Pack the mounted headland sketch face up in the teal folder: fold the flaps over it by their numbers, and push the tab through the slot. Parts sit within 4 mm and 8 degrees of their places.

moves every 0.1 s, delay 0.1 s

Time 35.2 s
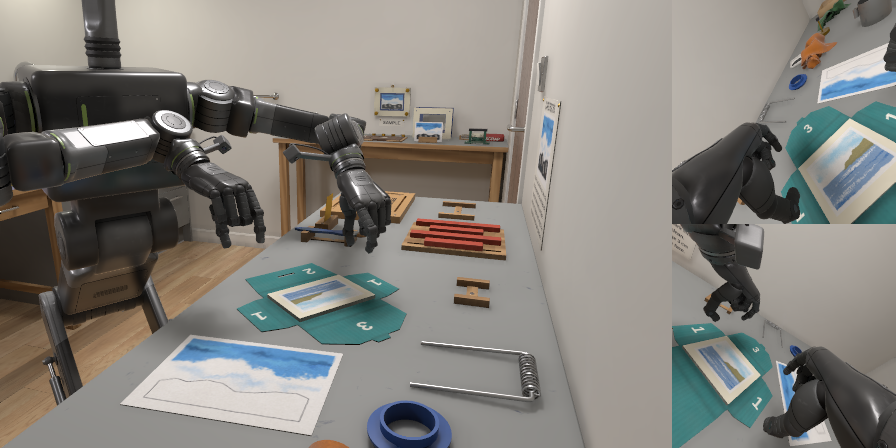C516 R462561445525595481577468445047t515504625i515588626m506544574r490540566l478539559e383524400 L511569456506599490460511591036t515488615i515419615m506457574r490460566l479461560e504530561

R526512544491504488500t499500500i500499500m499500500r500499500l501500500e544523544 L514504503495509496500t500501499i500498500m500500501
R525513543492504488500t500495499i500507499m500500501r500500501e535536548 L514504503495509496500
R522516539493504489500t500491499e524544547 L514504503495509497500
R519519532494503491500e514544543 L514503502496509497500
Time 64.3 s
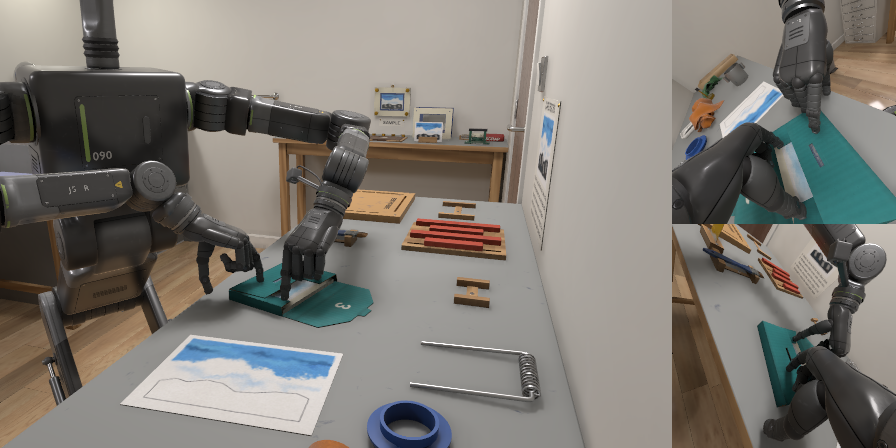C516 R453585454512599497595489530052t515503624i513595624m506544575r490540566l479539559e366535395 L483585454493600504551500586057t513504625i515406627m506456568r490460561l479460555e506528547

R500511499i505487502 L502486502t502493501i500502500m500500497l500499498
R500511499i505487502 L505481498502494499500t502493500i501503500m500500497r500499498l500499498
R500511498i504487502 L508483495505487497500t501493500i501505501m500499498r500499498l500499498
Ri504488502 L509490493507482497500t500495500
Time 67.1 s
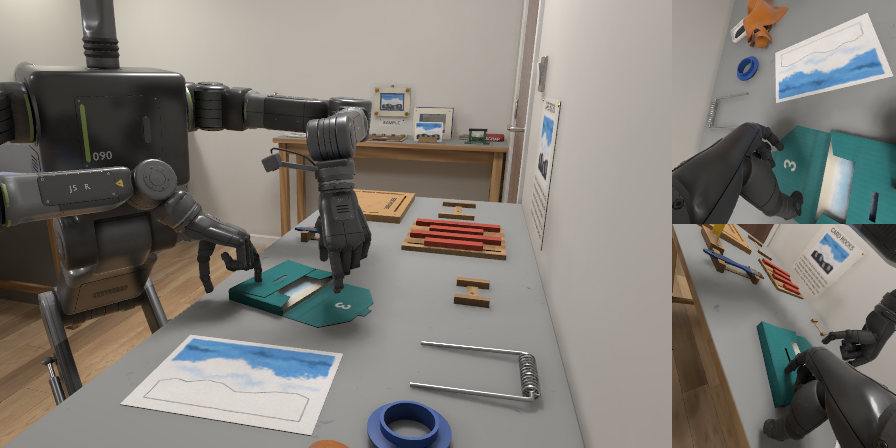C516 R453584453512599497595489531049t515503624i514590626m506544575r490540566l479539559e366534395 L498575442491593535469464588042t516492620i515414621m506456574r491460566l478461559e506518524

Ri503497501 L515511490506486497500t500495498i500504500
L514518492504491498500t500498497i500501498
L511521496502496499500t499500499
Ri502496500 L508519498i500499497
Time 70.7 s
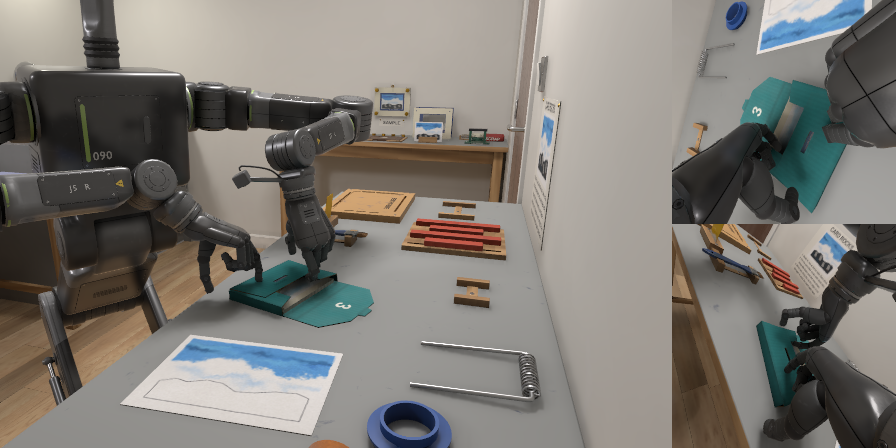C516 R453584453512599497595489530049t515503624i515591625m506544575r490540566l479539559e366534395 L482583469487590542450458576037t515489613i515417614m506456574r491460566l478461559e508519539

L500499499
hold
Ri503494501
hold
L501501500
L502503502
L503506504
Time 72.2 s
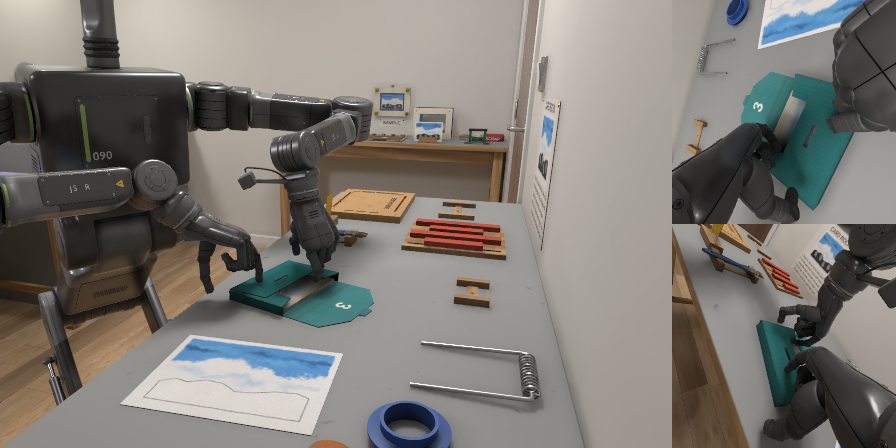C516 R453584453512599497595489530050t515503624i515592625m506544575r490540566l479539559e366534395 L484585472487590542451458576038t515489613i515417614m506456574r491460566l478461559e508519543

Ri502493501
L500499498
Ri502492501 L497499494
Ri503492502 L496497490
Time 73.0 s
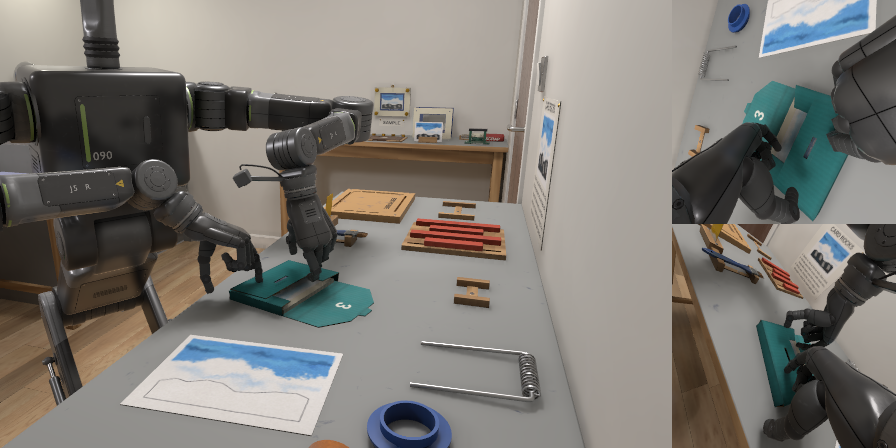C516 R453584453512599497595490530050t515503624i515591626m506544575r490540566l479539559e366534395 L483582467487590542450458576037t515489613i515417614m506456574r491460566l478461559e508519538

hold
hold
R498512499i503492500 L505496492
L511493483
R498512498 L521491470e499494479
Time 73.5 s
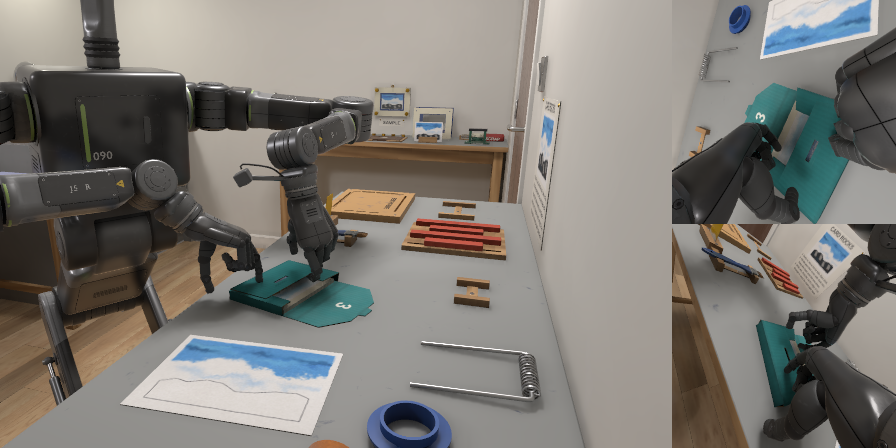C516 R454584453512599497595490530049t515503624i515591625m506544575r490540566l479539559e366534395 L484581465487590542450458576037t515489613i515417614m506456574r491460566l478461559e508519537

R498511498 L529492461e497494471
R498511498 L535494454e495496465
L535498453500501500500e493500464
L532505459e492504467
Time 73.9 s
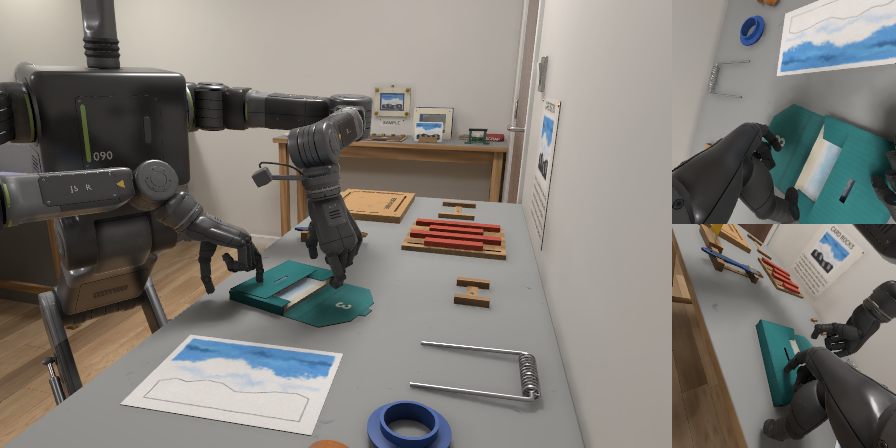C516 R454584453512599497595490531049t515503624i516591625m506544575r490540566l479539559e366534395 L495579450487590542450457576037t515489613i515417614m506456574r491460566l478461559e507517527

Ri501492501 L528511466e491506471
L520515478
L512515488
R498511499499501505500 L506510495
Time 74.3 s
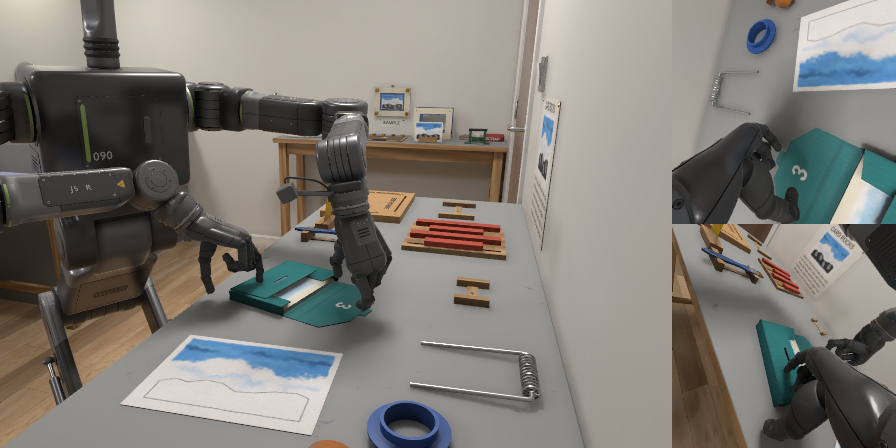C516 R454584453512599497595490531049t515503624i516591625m506544575r490540566l479539559e366534395 L505583438487590543451457576037t515489613i515417614m506456574r491460566l478461559e503519515

Ri501491502 L503504498
hold
hold
R497512498
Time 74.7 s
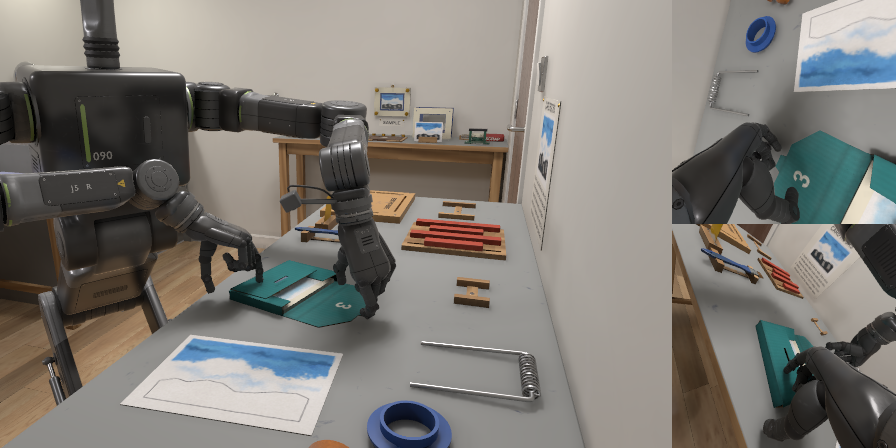C516 R454584453511599498595490530049t515503624i516590626m506544575r490540566l479539559e366534395 L506585437487590542451457576037t515489613i515417614m506456574r491460566l478461559e503520513

hold
Ri500493500
L500500500
hold
R498512498 L499501501
L498504501
L498506502
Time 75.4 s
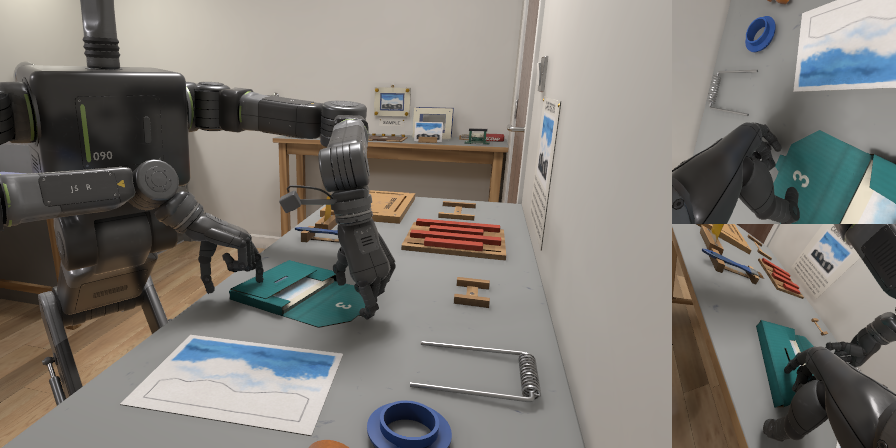C516 R454584453511599498595490531049t515503624i515591625m506544575r490540566l479539559e366534395 L506586437488590542451458576037t515489613i515417614m506456574r491460566l478461559e503521514

L498507502
L497505502
L496503503
L494502504
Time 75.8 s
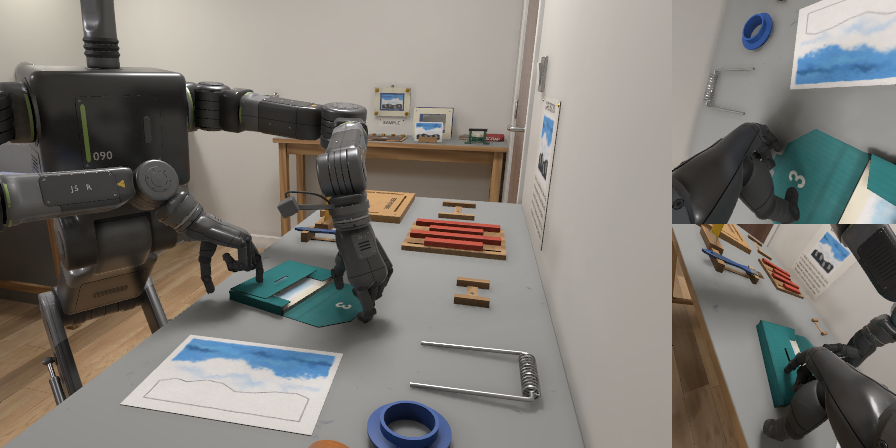C516 R454584453511599498595490531049t515503624i515591625m506544575r490540566l479539559e366534395 L505587438488590542451458576037t515489613i514418614m506456574r491460566l478461559e503522514

L493501505i501499501
L494501504i501498501
hold
hold
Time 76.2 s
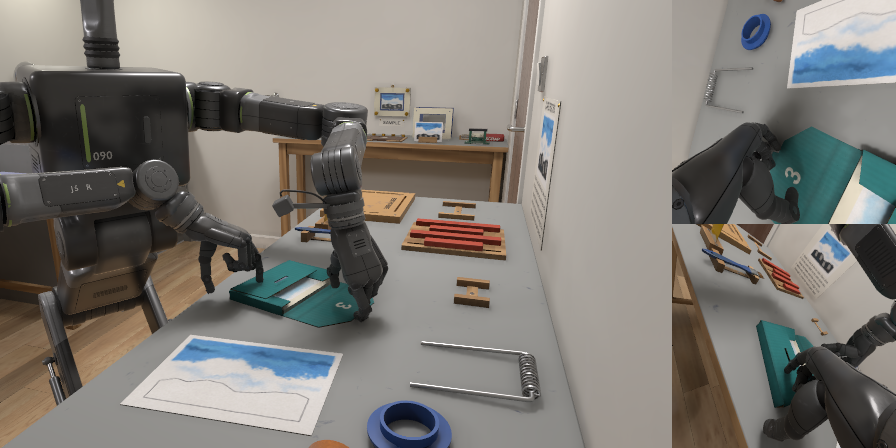C516 R454584453511599498595490531049t515503624i515590625m506544575r490540566l479539559e366534395 L503587439488590541450459576038t515489613i514415614m506456574r491460566l478461559e503522515

hold
L498498501i502502501
Ri502493501 L497493502
L497486502
L495479502i501504500
L492474504i501506500
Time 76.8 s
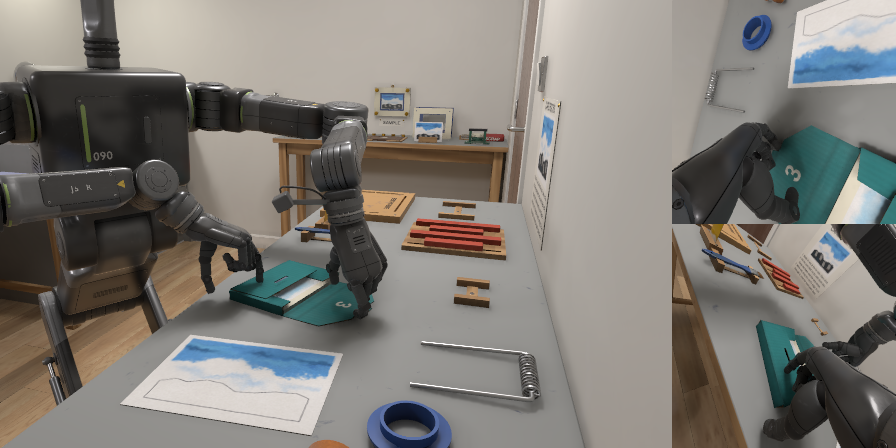C516 R454584453511599498595490531049t515503624i515590625m506544575r490540566l479539559e366534395 L503585439488590542450458576039t515489613i515413615m506456574r491460566l478461559e504521516

L489473506
L486473508i502507500e503485507
L483476510i502508499
L482480511i502509499
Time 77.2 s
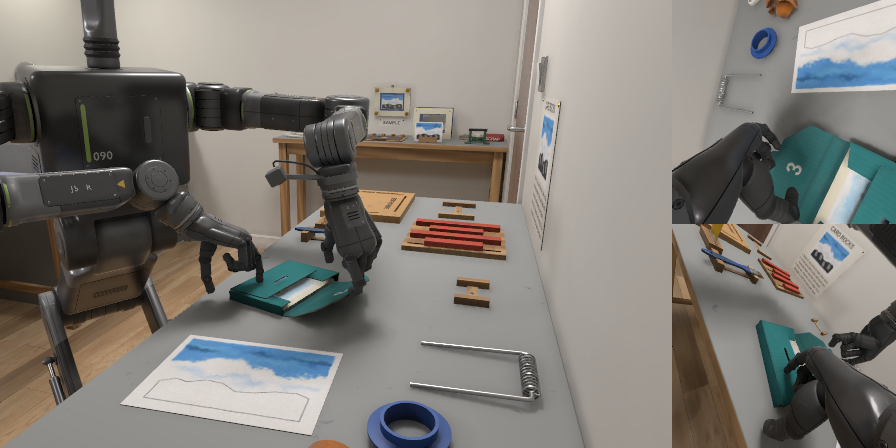C516 R454584453511599498595490531049t515503624i515590625m506544575r490540566l479539559e366534395 L500575441488590541450458576039t515489613i514413615m506456574r491460566l478461559e505516518

L485486509
L502494501
L521503491500500500500t500498496i500502500
Ri500493501 L532512488497500498500t500497500
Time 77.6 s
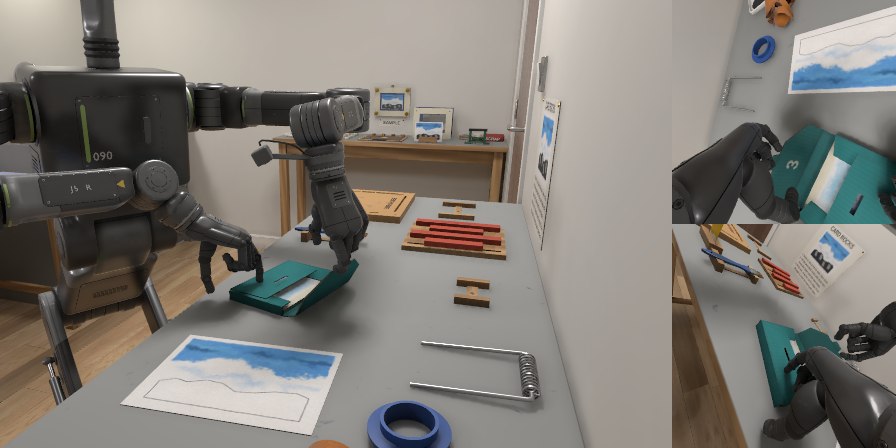C516 R454584453511599498595490531049t515503624i515591625m506544575r490540566l479539559e366534395 L497569443488590542451458576036t515489613i516420614m506456574r491460566l478461559e505514519

L530520490493500496500t501495500i500503499m500500498r500500498l501500498
L524525495491500495500t501493500i501506497m500500497r500500497
L518525497490500494500t501497495i500501494m500500501r500500501l500500501
L512525500490500493500i500499495
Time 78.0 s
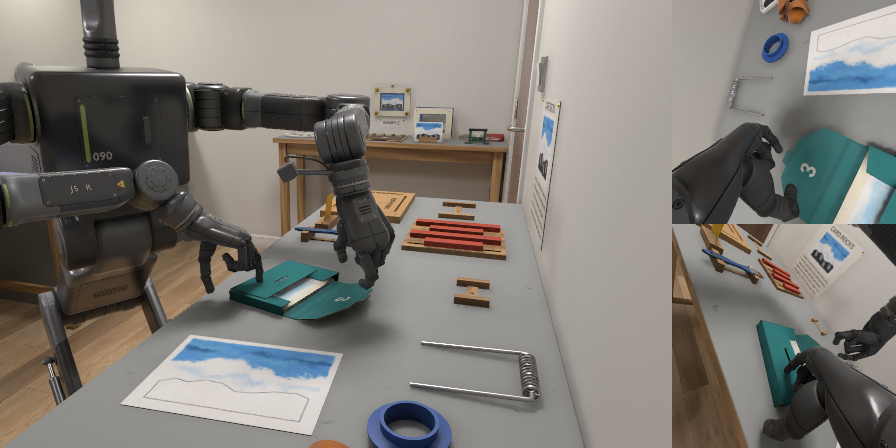C516 R454584453511599498595490531049t515503624i515591625m506544575r490540566l479539559e366534395 L508577439492594534449467579027t516483612i516425612m506456572r491460564l479461558e505518522

L508524501491500493500i500499497e502511516
L504520503492500494500t500502500i500498500e502507515
L502514503493500496500t500496499i500504499m500500499r500500499l500500499
L500508503495500498500t500498499i500502499m500501500r499500500l501500500
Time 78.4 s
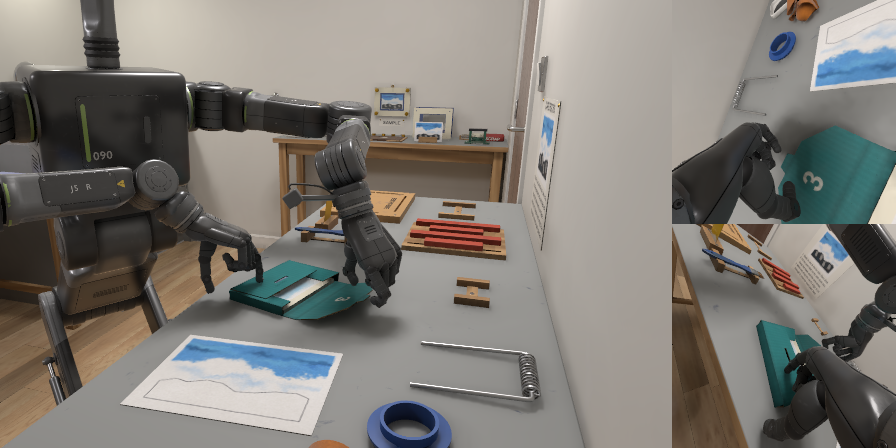C516 R454584453511599498595490531049t515503624i515591625m506544575r490540566l479539559e366534395 L512585439500597524446480582029t516483607i516423608m506456574r491460566l478461560e506521526

Ri502493501 L500503501m500500501
Lm500500501
hold
hold
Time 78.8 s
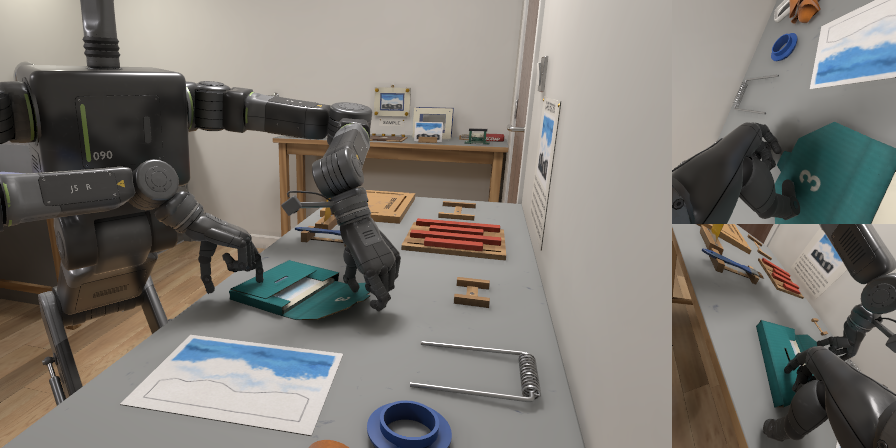C516 R454584453511599498595490531049t515503624i515591625m506544575r490540566l479539559e366534395 L512588440501598519446484583025t516481606i516425607m506457575r490460566l479461560e506523528

hold
L499506500498500498500
L498512500496500496500
L497514502495500496500
L496509503495500497500
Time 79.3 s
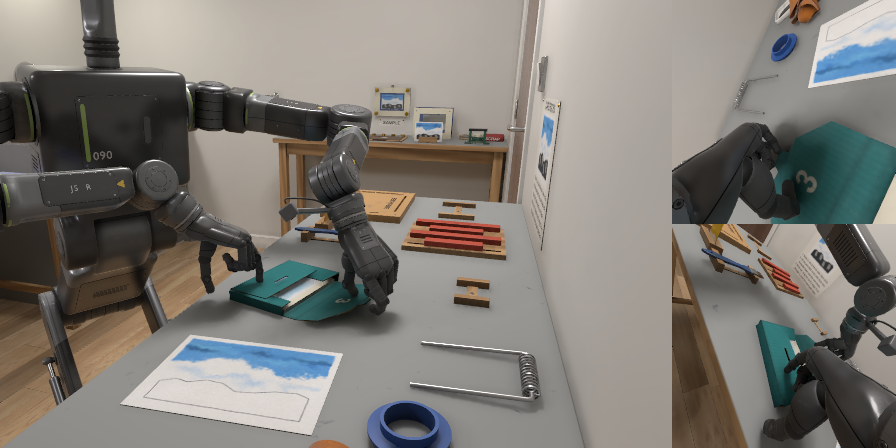C516 R454584453511599498595490531049t515503624i515591625m506544575r490540566l479539559e366534395 L511591440505599516446489583025t516481606i516425607m506457575r490460566l479461560e506524529

L495504504496500498500
L494502504497500498500t501501500
L495501503494500496500
L496501503490500493500i500501500
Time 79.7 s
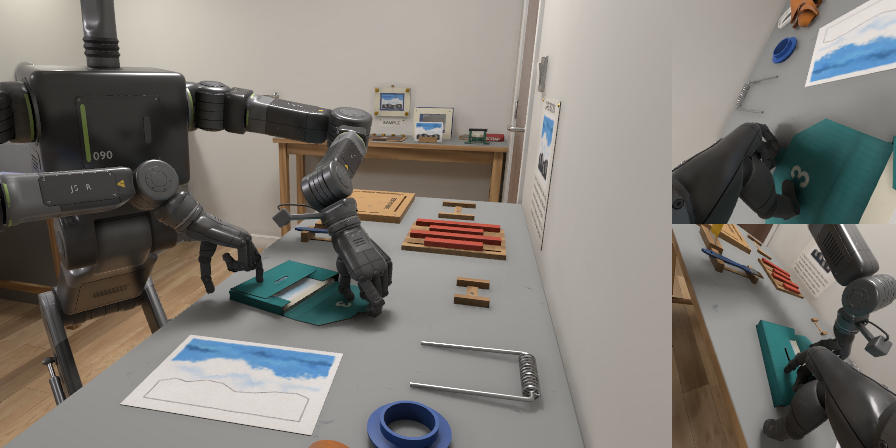C516 R454584453511599498595490531049t515503624i515591625m506544575r490540566l479539559e366534395 L510592441509599509445497584026t516481606i516423608m506457575r490460566l479461560e506526533

L495501503488501492500i500501500
L495501503488501492500t500497500i501504499m500500499r500500499l500500499
L495501503493500496500t500496500i501506498m500500497r500500497l500500497
L495501503499500500500
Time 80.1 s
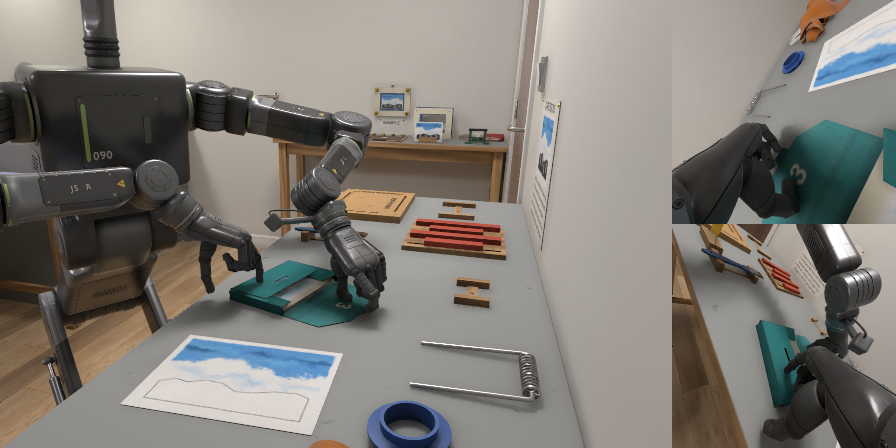C516 R454584453511599498595490531049t515503624i515591625m506544575r490540566l479539559e366534395 L509592441518598496446513583024t516479606i516423608m506456574r490460566l479461559e506529538

L495501502503500502500t501499500m500500497r500500497l501500497
L494501503505500503500m500500497r500500497l501499497
L493502503t500505500i500502500m500500503r500500502l500500502
L494502504503501502500t500506501i500500501r500500502l500500504
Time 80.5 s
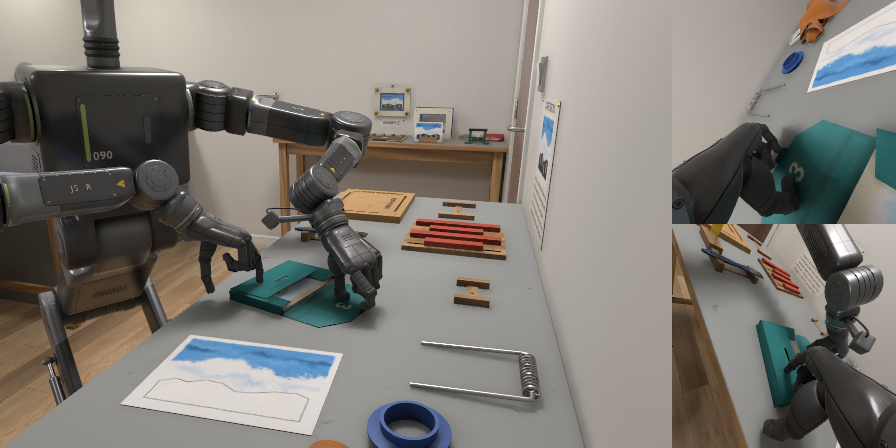C516 R454584453511599498595490531049t515503624i515591625m506544575r490540566l479539559e366534395 L507591442516599499445510583022t516477606i516425607m506456570r490460562l479460556e506529538

L495501503i500498501
L497500503502500501500t500504501i500497501r500500502e501495499
L502497499506500504500t499504502i499497502
L509492496511500507500
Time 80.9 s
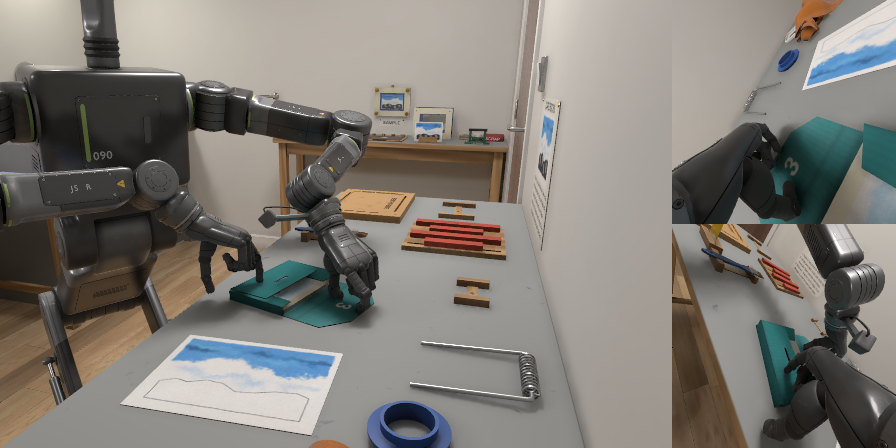C516 R454584453511599498595490530049t515503624i515591625m506544575r490540566l479539559e366534395 L506592444513599503446505584030t516484607i516421608m506456575r490460565l479461560e507527537

L514489492514500509500t499504504i499495505
Ri501492501 L513490491515500510500i499497504
L508493493511500507500i500499502
hold
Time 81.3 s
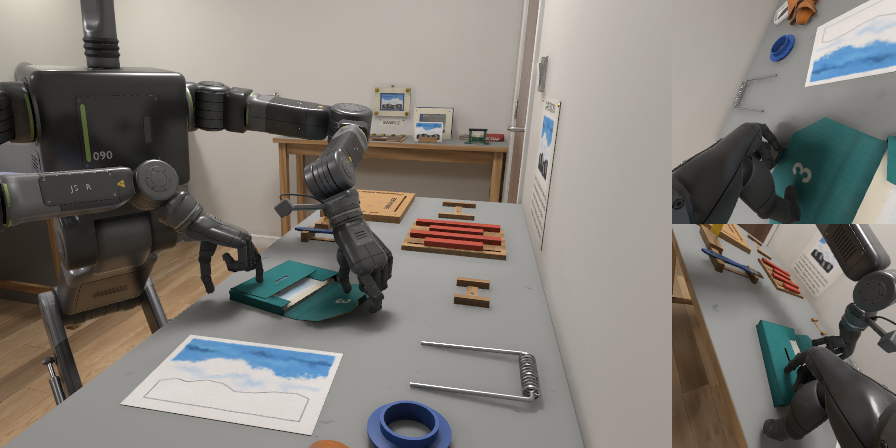C516 R454584453511599498595490531049t515503624i515591625m506544575r490540566l479539559e366534395 L510588441501598521446483583036t515488611i515417613m506456575r490460566l479461560e506523529

hold
Li500501500
hold
hold
L495499493505504502500t500501502i500499502
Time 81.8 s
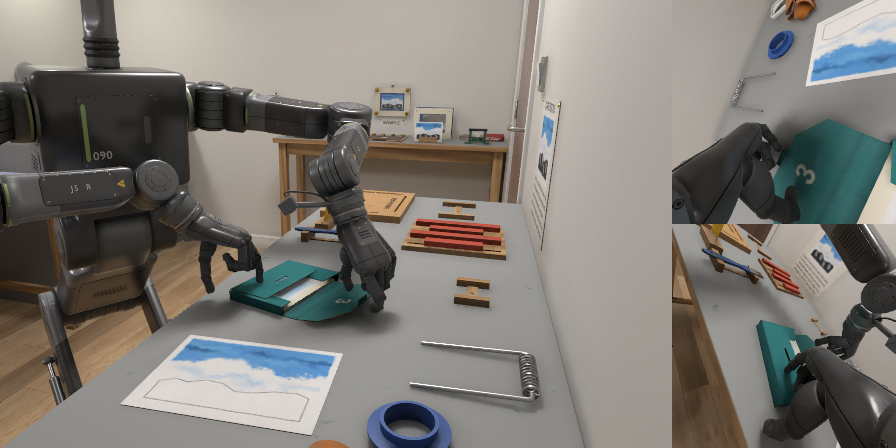C516 R454584453511599498595490531049t515503624i515591625m506544575r490540566l479539559e366534395 L510588441501598521446482583036t515488611i515418613m506456575r490460566l479461560e506522529

L490498485510508504500
L485497478513511505500i500499501
L483499480513511504500
L483499488512511503500
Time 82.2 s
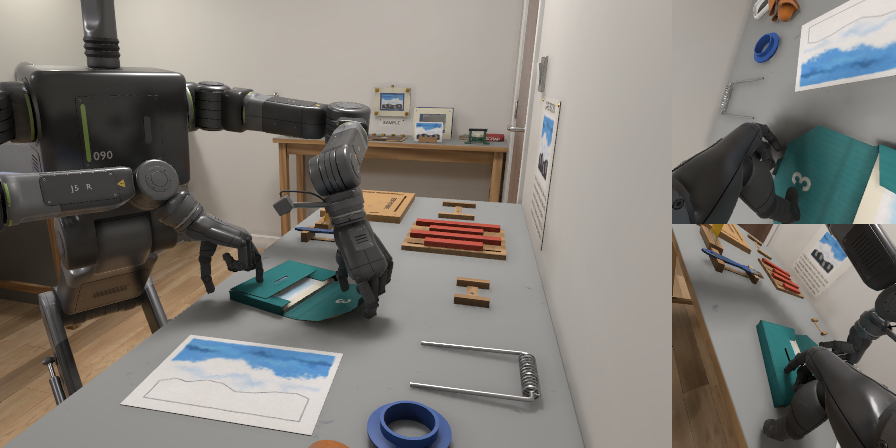C516 R454584453511599498595490531049t515503624i515591626m506544575r490540566l479539559e366534395 L506587436499594534456469585037t515489613i515417614m506456575r490460566l479461560e504521516

L485499497511511502500
Ri501492500 L489499506e498495493
L492499511503503501500e503495506
L495496511
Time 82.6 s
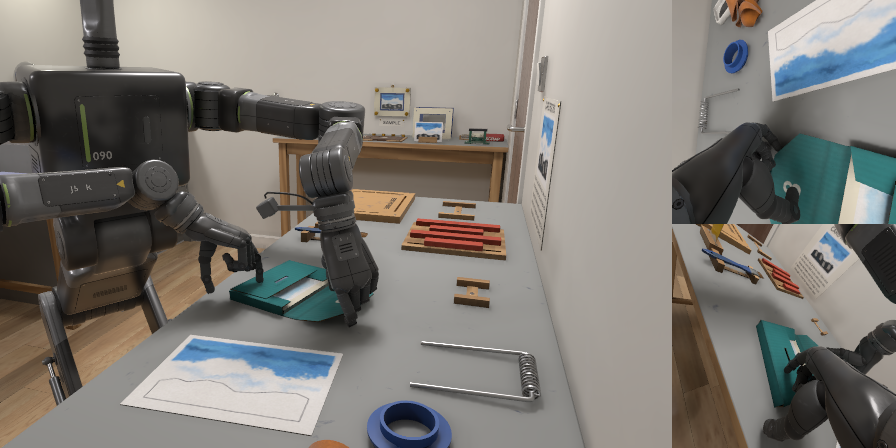C516 R454584453511599498595490531049t515503624i515591625m506544575r490540566l479539559e366534395 L501587435502589545467458585037t515489613i515417614m506456575r490460566l479461560e502521511

L498492509
L499484505
L498479505
L493473506
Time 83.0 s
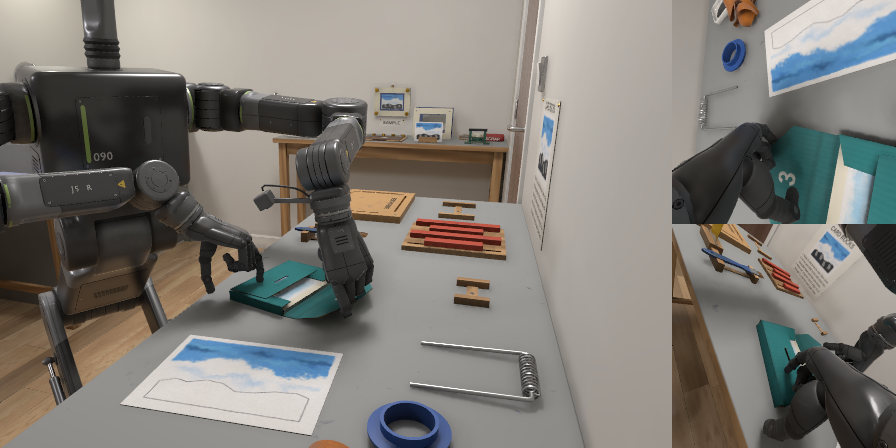C516 R454585453511599498595490531049t515503624i515591625m506544575r490540566l479539559e366534395 L500584439501589545468458585037t515489613i515417614m506456575r490460566l479461560e503519514

Ri501492502 L486469509
L480469514
L476473518499500500500
L475480524497501501500e506489523
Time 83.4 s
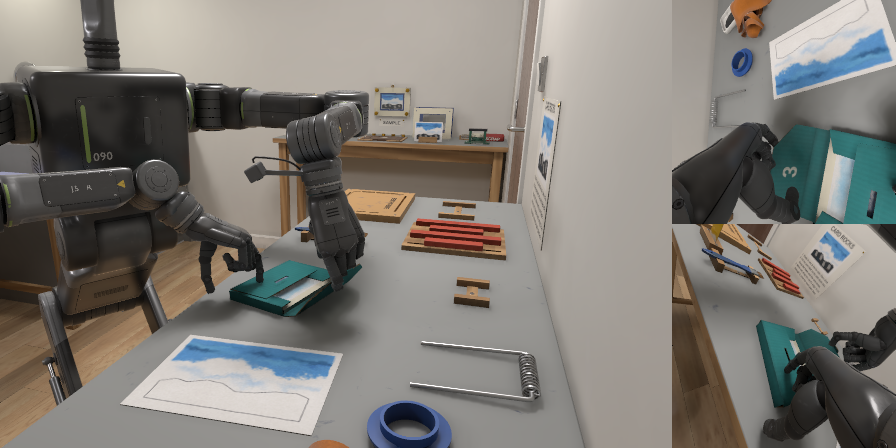C516 R454584453511599498595490531049t515503624i515591625m506544575r490540566l479539559e366534395 L495573442501589545468458585038t515489613i515416614m506456575r490460566l479461560e505514518

L476487530493502501500
L477496537490502502500i501503500
L478503541488503504500
L481511544488504505500
